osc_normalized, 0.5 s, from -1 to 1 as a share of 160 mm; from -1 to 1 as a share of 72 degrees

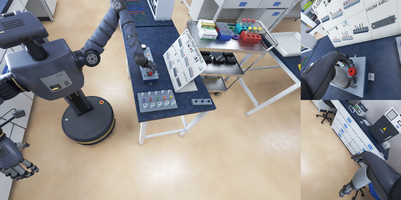R 484 -200 1035, 0 0 -100, 100 0 0, 96, tips 15 -12 123, 21 106 124, 4 106 125, -13 107 122, -28 104 102. L 265 573 874, 0 0 -100, 19 -98 0, 27, tips 15 -25 124, 24 -68 125, 6 -66 125, -10 -40 66, -21 -39 60. Base. Camera 791 104 1663, -36 36 -86, 58 81 9

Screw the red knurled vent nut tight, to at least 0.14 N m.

[0.000, 0.000, 0.000, 0.000, 0.000, 0.000, -1.00, 0.000, 0.000, 0.000, 0.000, 0.000, 0.000, 0.000, 0.000, 0.000, 0.000, 0.000, 0.000, 0.000, 0.000, 0.000, 0.000, 0.000, 0.000, 0.000, 0.000, 0.000, 0.59, 0.001, 0.001, 0.001, -0.006, 0.054, 0.001, 0.000, -0.007, 0.001, 0.000, 0.000, 0.000, 0.000, 0.000, 0.000, 0.000, 0.000, 0.000]
